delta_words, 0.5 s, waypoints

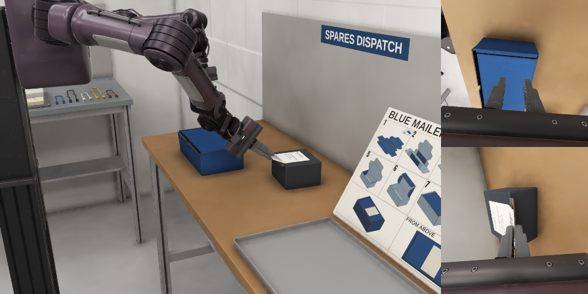R 122 503 1320, 76 63 18, -61 78 -15, 2. L -74 428 1643, 9 97 -24, 94 0 35, 28. Base. Camera 1447, -1 34 94, 100 3 0

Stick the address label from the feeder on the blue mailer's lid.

R left 24 up 58 near 5 tipleft 1 close 2 L left 1 up 1 B500500500
